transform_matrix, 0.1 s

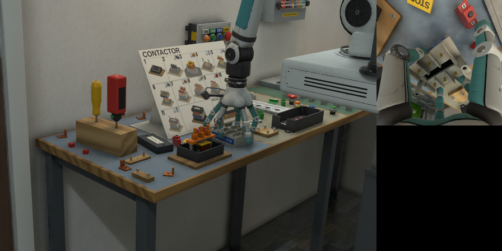R 482 -49 32, 0 0 -100, -13 -99 0, 84, tips 0 -52 146, 98 -32 140, 27 40 146, -27 41 146, -98 -32 141. Base. Camera -470 1220 548, 64 -71 -30, -73 -68 4
matrix: 0.991 -0.135 -0.004 0.482 -0.135 -0.991 0.001 -0.049 -0.004 0.000 -1.000 0.032; gripper: 0.084; thumb: 0.000 -0.052 0.146; index: 0.098 -0.032 0.140; middle: 0.027 0.040 0.146; ring: -0.027 0.041 0.146; little: -0.098 -0.032 0.141
base: 0.000 0.000 0.000

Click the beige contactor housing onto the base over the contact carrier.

matrix: 0.991 -0.135 -0.004 0.483 -0.135 -0.991 0.001 -0.049 -0.004 -0.001 -1.000 0.046; gripper: 0.069; thumb: 0.000 -0.010 0.128; index: 0.094 -0.030 0.144; middle: 0.008 0.006 0.131; ring: -0.008 0.007 0.132; little: -0.094 -0.030 0.143
